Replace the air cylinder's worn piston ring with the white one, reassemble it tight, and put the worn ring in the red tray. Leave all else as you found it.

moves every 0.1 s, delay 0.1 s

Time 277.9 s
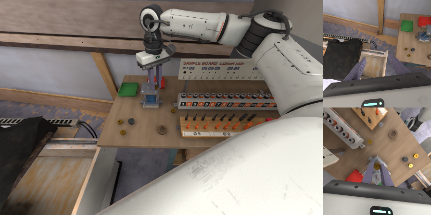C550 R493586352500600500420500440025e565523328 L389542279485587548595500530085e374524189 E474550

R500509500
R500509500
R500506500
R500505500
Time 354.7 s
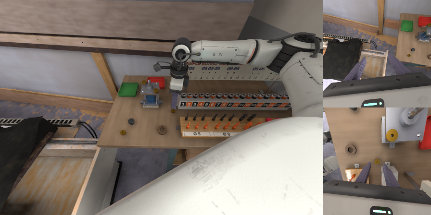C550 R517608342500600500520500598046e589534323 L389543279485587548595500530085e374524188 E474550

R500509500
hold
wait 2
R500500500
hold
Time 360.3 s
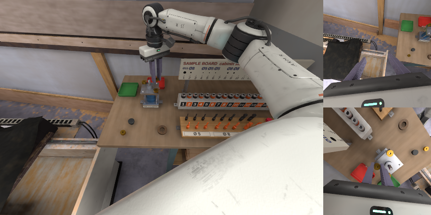C550 R493588368500600499421499439023e557528329 L389543279485587548595500530085e374524189 E474550

R500506500
R500505500
R500505500
hold
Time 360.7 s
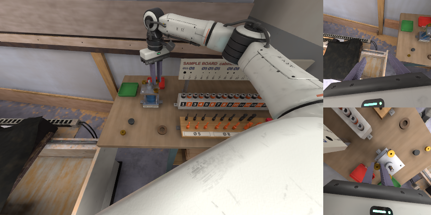C550 R493590369499600500421499439023e557529329 L389543279485587548595500530085e374524189 E474550

hold
R500502500500523499500
R500502500500546499500
R500502500500554500500e500496500
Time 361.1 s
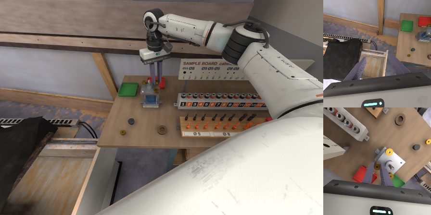C550 R493590369500600500405500468023e557529329 L389542279485587548595500530085e374524189 E474550

R500502500500555500500
R500502500500556500500
R500502500500556500500
R500502500500556500500
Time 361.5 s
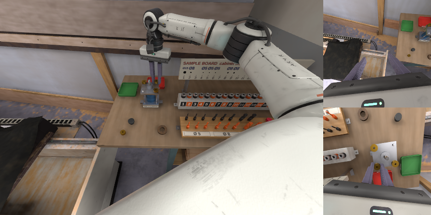C550 R493590369500600500413500549023e557527329 L389542279485587548595500530085e374524189 E474550

R501502500500556500500
R501502500500556500500
R501502499499556500500
R501502499499556500500
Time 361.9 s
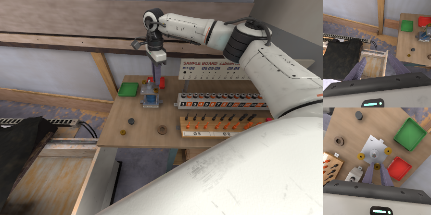C550 R493590369500600500478500597023e557527329 L389542279485587548595500530085e374524189 E474550

R501502499500556500500
R501502499500556500500
R501502499499556500500
R501502499499556500500
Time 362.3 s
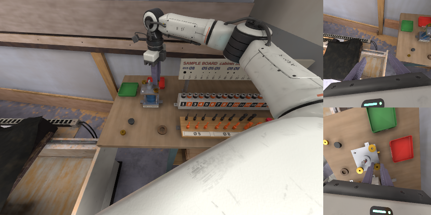C550 R493590369500600500557500582023e557527329 L389542279485587548595500530085e374524189 E474550

R501502499499556500500
R501502499499556500500e500496500
R501502499499556500500
R500502499499555500500
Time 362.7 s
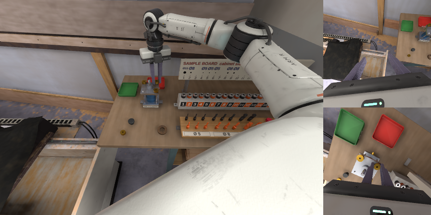C550 R493590369500600500599500512023e557526329 L389543279485587548595500530085e374525189 E474550

R500502499499556500500
R500502499500556500500
R500502499500556500500
R500502499499556500500
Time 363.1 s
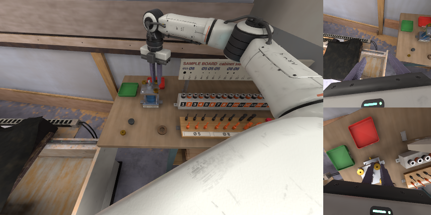C550 R493590369500600500576500435023e557526329 L389543279485587548595500530085e374525189 E474550

R500502499499556500500
R500502499500556500500
R500502499500552500500
R500502499499532500500
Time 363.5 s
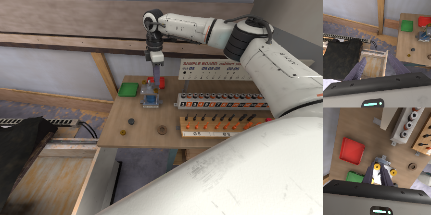C550 R493590369500600500505500400023e557526329 L389543279485587548595500530085e374525189 E474550

R500502499500512500500
hold
hold
R500502499500500500511
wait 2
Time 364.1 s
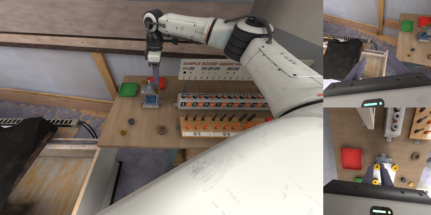C550 R493590369500600500494500400023e557526329 L389543279485587548595500530085e374525189 E474550

hold
R500500500500496501500
R500499500500477500500
R500500500500456500500
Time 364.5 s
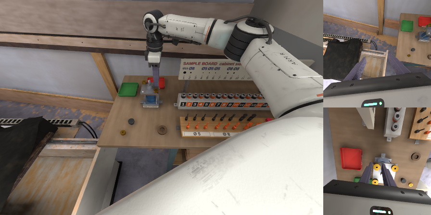C550 R493591368500600500501500400034e557526329 L389543279485587548595500530085e374524189 E474550

R500500500500447500500
R500500501500445500500
R500500501500444500500
R499500500500445500500
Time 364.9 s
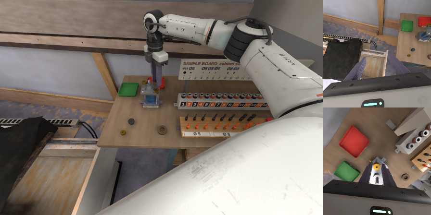C550 R493591369500600500572500431034e557527329 L389543279485587548595500530085e374524189 E474550

R500500500500445500500
R500500500500445500500
R500500500500445500500e501496499
R500500500500445500500
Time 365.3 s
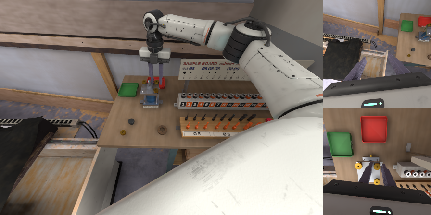C550 R493591368500600500600500507034e557527329 L389543279485587548595500530085e374525189 E474550

R500499500500445500500
R500499500500445500500
R500500500500444501500
R500500500500445500500
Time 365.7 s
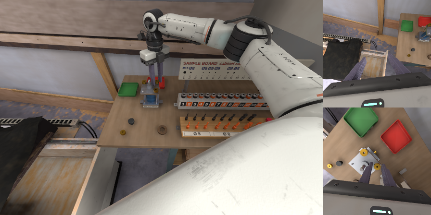C550 R493590368500600500562500578034e557527329 L389542279485587548595500530085e374524189 E474550

R500500500500445500500
R499500500500445500500
R500500500500445500500
R500500500500445500500
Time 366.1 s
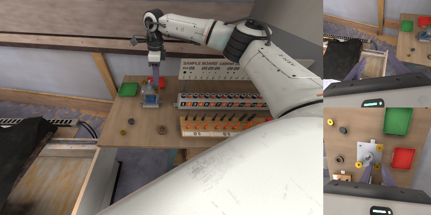C550 R493590369500600500484500599034e557527329 L389542279485587548595500530085e374524189 E474550

R500500500500445500500
R500500500500445500500
R500500500500444500500
R500500500500444500500
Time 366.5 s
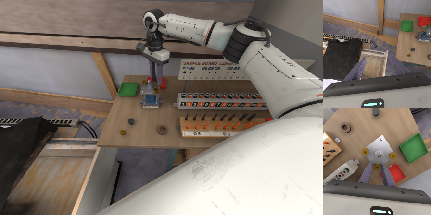C550 R493590368500600500416500554034e557528329 L389542279485587548595500530085e374524189 E474550

R500500500500445500500
R500499500500445500500
R500499500500445500500
R500500500500449500500
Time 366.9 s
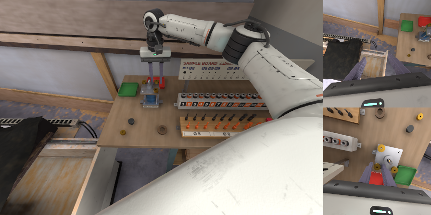C550 R493590368499600500404499473034e557529329 L389542279485587548595500530085e374524189 E474550

R500501500500468500500
hold
R500500500500498500500
hold
